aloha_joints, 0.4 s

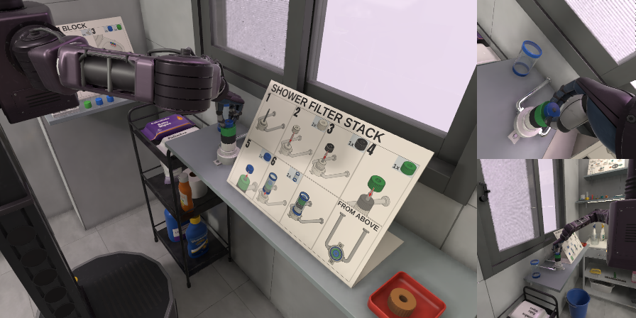R joints 97 68 -114 125 49 -52 62, 459 -212 131, -1 0 -100, 98 20 -1, 23, tips 12 21 104, 20 57 105, 5 58 105, -8 35 48, -18 34 44. Torso joints 728. Base. Camera -23 -885 587, 50 64 -58, 79 -61 -1
[1.697, 1.188, -1.993, 2.188, 0.854, -0.907, 1.081, 0.29, 0.012, 0.021, 0.104, 0.020, 0.057, 0.105, 0.005, 0.058, 0.105, -0.008, 0.035, 0.048, -0.018, 0.034, 0.044, 0.728, 0.000, 0.000, 0.000]

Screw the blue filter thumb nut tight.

[1.789, 0.898, -2.121, 2.211, 0.842, -1.449, 2.059, 0.10, 0.014, 0.033, 0.101, 0.019, 0.049, 0.103, 0.005, 0.050, 0.103, -0.008, 0.034, 0.048, -0.017, 0.033, 0.044, 0.728, 0.000, 0.000, 0.000]
